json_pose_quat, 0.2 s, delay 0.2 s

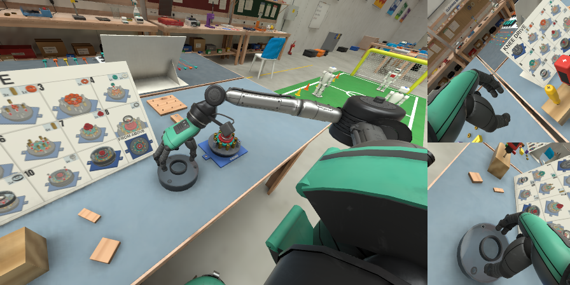R 425 -219 864, 0 0 -100, 25 97 0, 69, tips 15 5 125, 24 89 125, 6 89 126, -10 40 66, -21 39 60. L 403 348 1120, 17 -6 -98, -92 34 -18, 40, tips 15 -19 125, 23 -75 126, 6 -74 125, -10 -41 66, -21 -39 60. Base. Head -42 33. Camera 156 -59 1231, 50 -56 -66, -65 -75 14
{"right": {"position": [0.425, -0.219, 0.864], "rotation": [0.000, -0.129, -0.992, 0.002], "gripper": 0.069, "thumb": [0.015, 0.005, 0.125], "index": [0.024, 0.089, 0.125], "middle": [0.006, 0.089, 0.126], "ring": [-0.010, 0.040, 0.066], "little": [-0.021, 0.039, 0.060]}, "left": {"position": [0.403, 0.348, 1.120], "rotation": [0.052, -0.571, 0.816, -0.074], "gripper": 0.040, "thumb": [0.015, -0.019, 0.125], "index": [0.023, -0.075, 0.126], "middle": [0.006, -0.074, 0.125], "ring": [-0.010, -0.041, 0.066], "little": [-0.021, -0.039, 0.060]}, "base": [0.000, 0.000, 0.000], "head": [-0.728, 0.579]}

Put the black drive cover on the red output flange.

{"right": {"position": [0.425, -0.219, 0.849]}, "left": {"middle": [0.005, -0.074, 0.125]}}
